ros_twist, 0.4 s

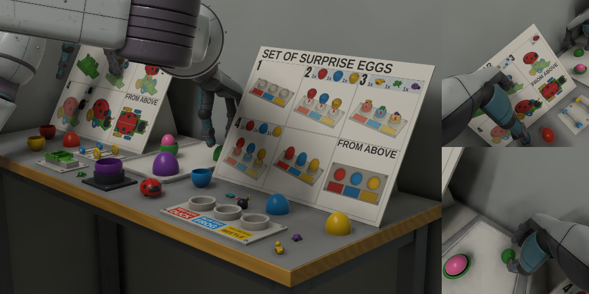R 840 -51 60, 0 1 -100, 98 18 0, 46, tips 21 25 153, 34 91 154, 9 92 155. L 673 304 182, 0 0 -100, -100 0 0, 119, tips 21 13 152, 30 -130 154, 6 -130 154. Camera -27 -1413 464, 52 82 -26, 84 -54 -1

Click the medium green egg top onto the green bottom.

right_twist: {linear: {x: -0.001, y: 0.001, z: -0.066}, angular: {x: 0.00, y: 0.00, z: 0.00}}
right_gripper: {position: 0.046}
right_thumb: {thumb_x: 0.000, thumb_y: 0.000, thumb_z: 0.000}
right_index: {index_x: 0.000, index_y: 0.000, index_z: 0.000}
right_middle: {middle_x: 0.000, middle_y: 0.000, middle_z: 0.000}
left_twist: {linear: {x: 0.000, y: 0.000, z: 0.000}, angular: {x: 0.00, y: 0.00, z: 0.00}}
left_gripper: {position: 0.119}
left_thumb: {thumb_x: 0.000, thumb_y: 0.000, thumb_z: 0.000}
left_index: {index_x: 0.000, index_y: 0.000, index_z: 0.000}
left_middle: {middle_x: 0.000, middle_y: 0.000, middle_z: 0.000}
